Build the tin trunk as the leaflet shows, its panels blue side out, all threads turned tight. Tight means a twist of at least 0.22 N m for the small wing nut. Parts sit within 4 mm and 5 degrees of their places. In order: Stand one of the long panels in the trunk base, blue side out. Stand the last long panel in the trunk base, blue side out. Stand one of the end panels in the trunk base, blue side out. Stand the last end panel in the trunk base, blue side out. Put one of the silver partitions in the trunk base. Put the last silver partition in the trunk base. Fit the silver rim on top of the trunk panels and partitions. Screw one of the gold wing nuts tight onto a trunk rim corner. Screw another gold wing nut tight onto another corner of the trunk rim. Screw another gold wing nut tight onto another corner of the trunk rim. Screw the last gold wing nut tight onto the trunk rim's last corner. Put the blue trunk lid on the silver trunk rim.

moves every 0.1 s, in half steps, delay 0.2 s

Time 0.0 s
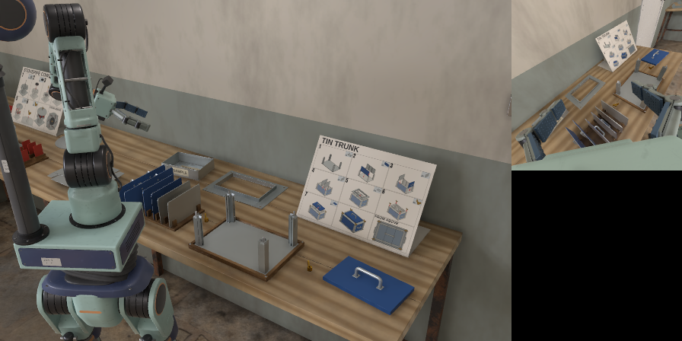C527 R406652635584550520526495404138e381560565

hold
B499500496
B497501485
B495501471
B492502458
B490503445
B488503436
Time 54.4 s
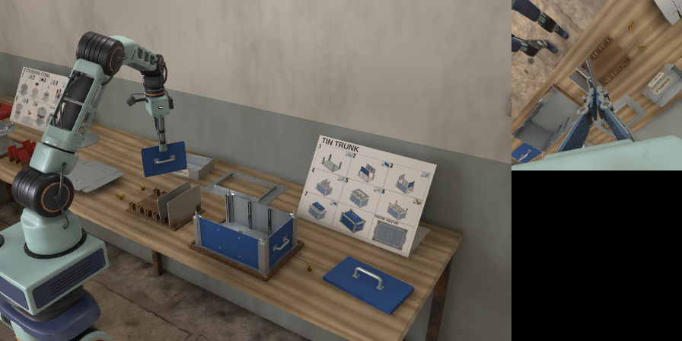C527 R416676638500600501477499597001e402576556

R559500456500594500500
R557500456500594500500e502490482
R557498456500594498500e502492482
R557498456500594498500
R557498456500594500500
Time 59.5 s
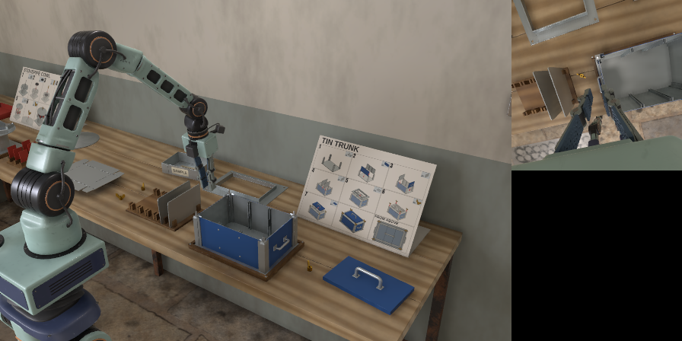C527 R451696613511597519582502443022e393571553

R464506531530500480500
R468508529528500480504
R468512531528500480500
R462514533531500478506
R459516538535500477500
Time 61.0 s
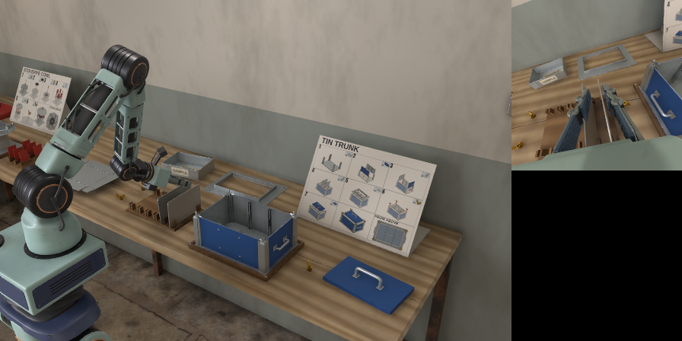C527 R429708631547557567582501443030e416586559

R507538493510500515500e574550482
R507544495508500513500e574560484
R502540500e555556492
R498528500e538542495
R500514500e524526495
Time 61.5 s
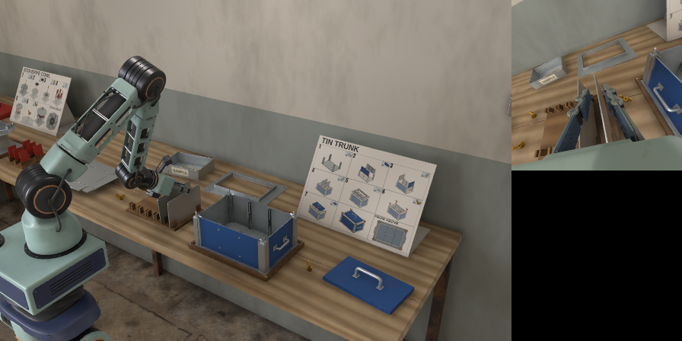C527 R431716631543557570581509443030e430598556

R500504500
hold
hold
R500500500500500500470
hold
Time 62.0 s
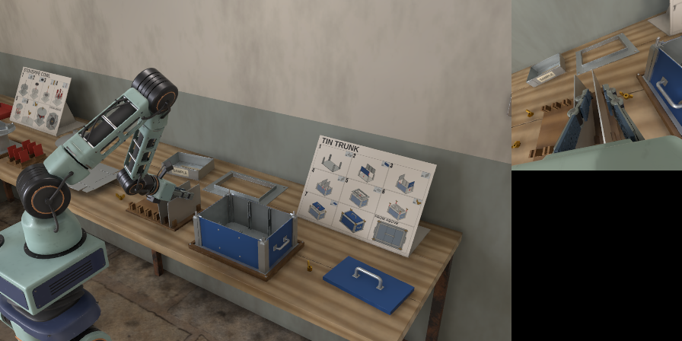C527 R431719631542557570582509443030e433601555

hold
hold
hold
hold
hold
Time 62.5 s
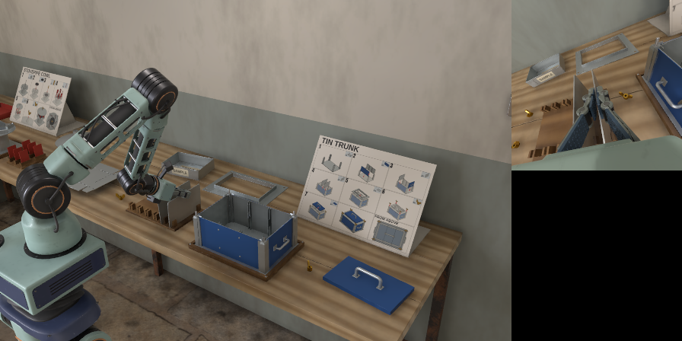C527 R431719630543557570582509443002e433601555

hold
R496484503
R498458500
R498426500500500502500
R498402500499500496500
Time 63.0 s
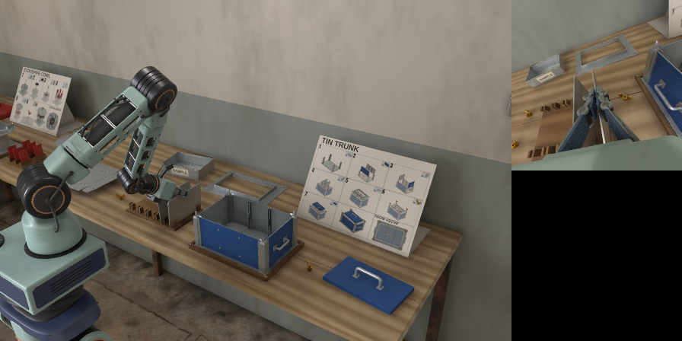C527 R431715630543557570582508443001e432597553

R500390500497502492500
R500388500495502493500
R509394493495500493500
R527408476497500492500
R551436459
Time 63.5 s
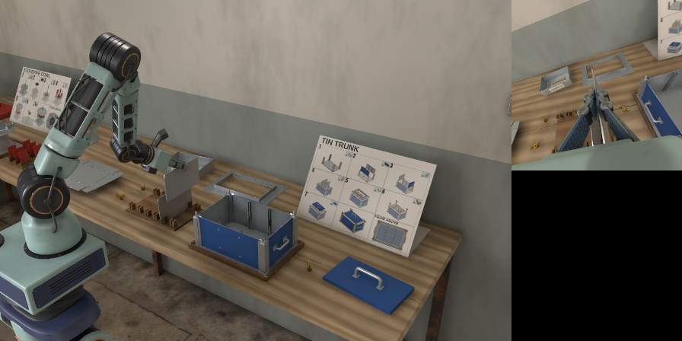C527 R432686630546558568582502443001e411571538

R573472442500500498500
R586494434
R589500429
R587500428
R585500430e542516422
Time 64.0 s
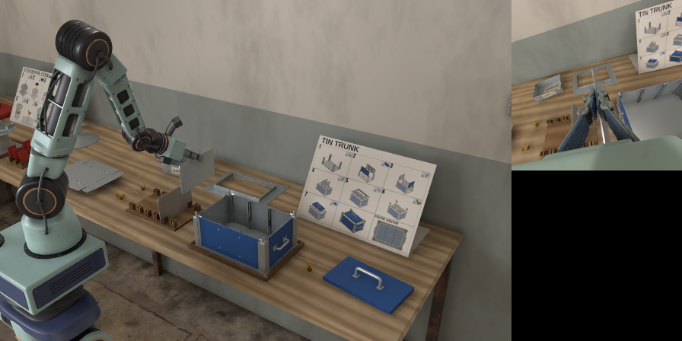C527 R451678614547557567582500443001e406565520

R585500430e555528402
R589498429e555536389
R573506442e550540408
R549522461e543538446
R524528481
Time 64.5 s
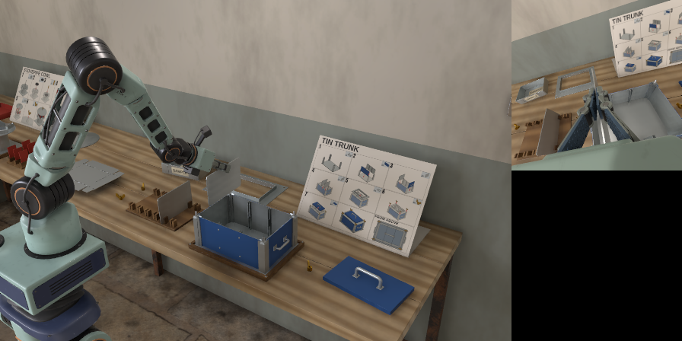C527 R473679596546557568582500443001e419572495

R509516493
R502504498
hold
R500500500
hold
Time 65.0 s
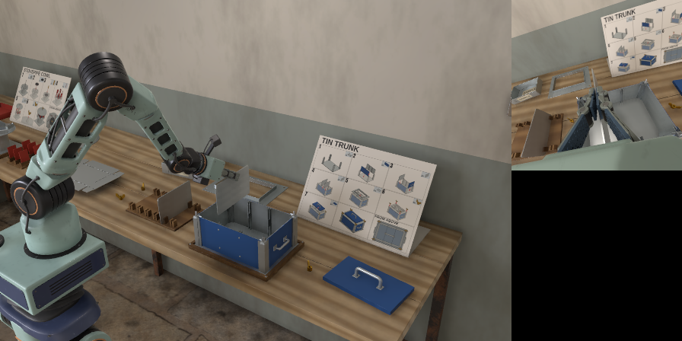C527 R476683593547557567582500443001e423576493

hold
R500516502
R503532504498500502500
R505536503
R500534502
R500528500
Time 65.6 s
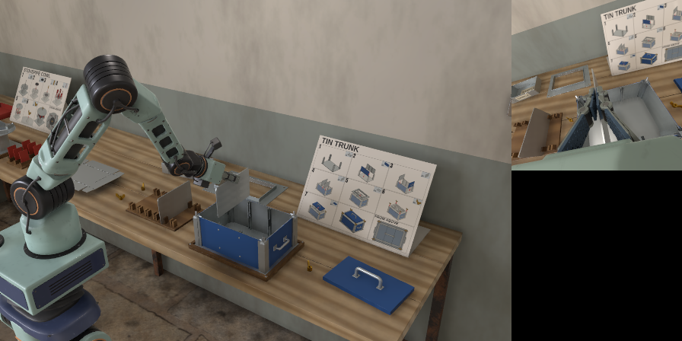C527 R477687594546558567582501443001e428579494

R500530500
R500540500
R500554500
R500566500e548552510
R500572500e550560511
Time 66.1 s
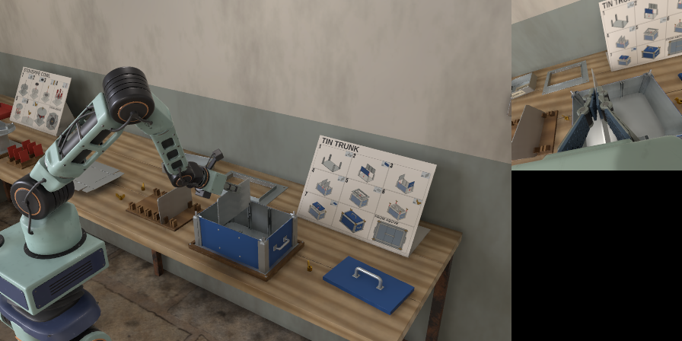C527 R477697594546558567582501443001e437588495

R498572500e545562508
R498564500e537556507
R500546500e525542507
R498528500e515524504
R498514498e508510499
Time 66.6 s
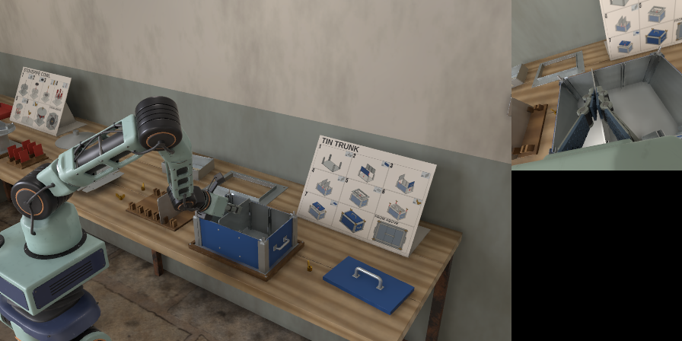C527 R477716594546558567582501443001e449604497

Re502502500
hold
hold
R500506498500500502516
hold
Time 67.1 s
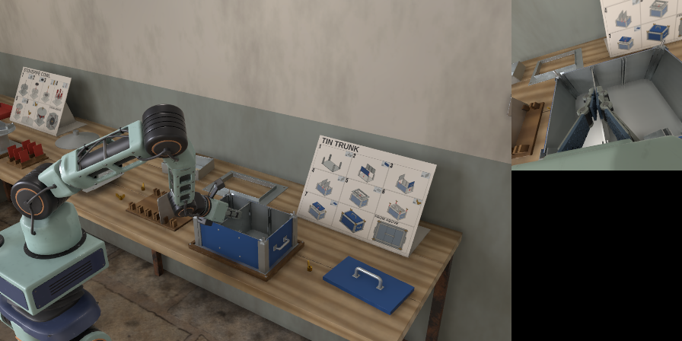C527 R477718594547558567582500443001e449605498

hold
R500498500
R500492500
R500466500
R500436500
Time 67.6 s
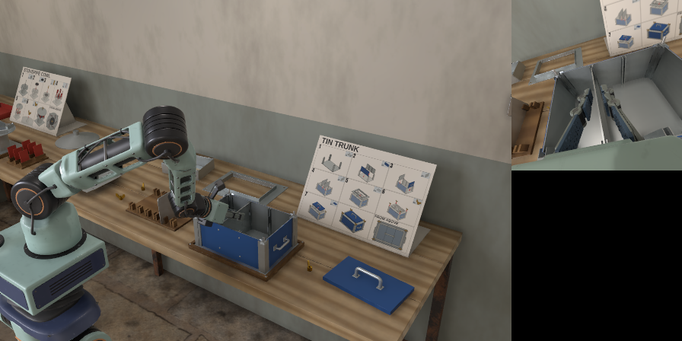C527 R477718594546558567582501443022e449605497

R496414503
R487406510498498500500e432408507
R462430529e441422538
R436458551498500500500e456444565
R424484563496502503500
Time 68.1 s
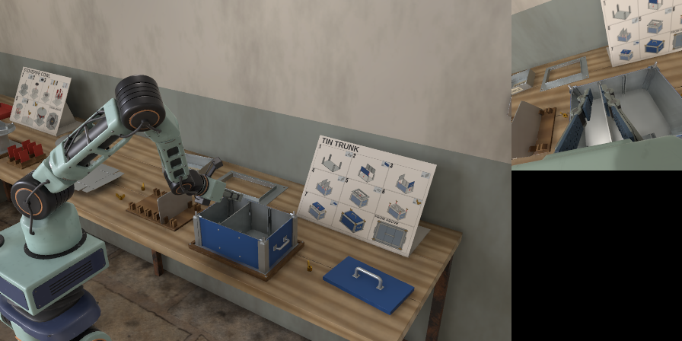C527 R473698597545559567582501443022e435585500

R420496563496500503500
R416502564496500503500
R416504564496500503500
R418508564496500503500
R420512563496500503505
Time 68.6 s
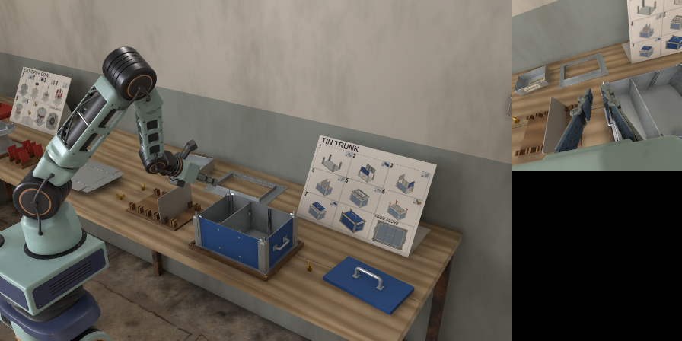C527 R450696614545562565582500443022e428579522

R420516563496500503500
R420518563496500503508
R418524562496500503500
R425528557496500503500
R449534539
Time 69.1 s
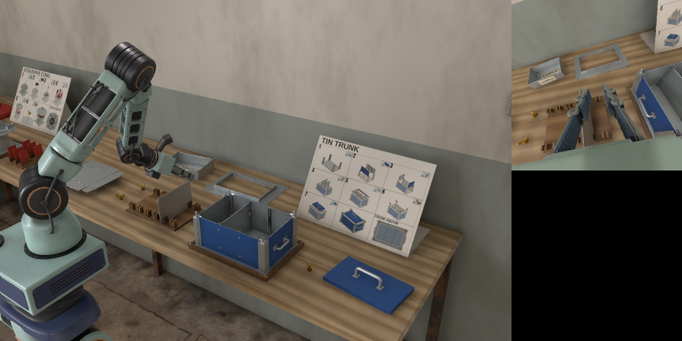C527 R428700631544565562582500442030e423583545

R476538517498498502500
R493528505
R498510502
hold
R500500500
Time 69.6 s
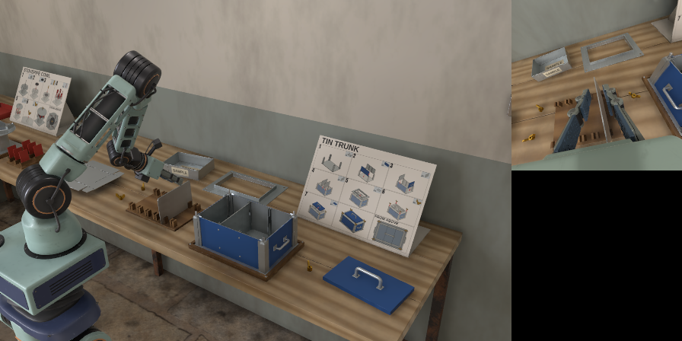C527 R421708637543567561582500443030e424590555

hold
hold
hold
R498522500498500498500
R496544501497500496500
R496548501
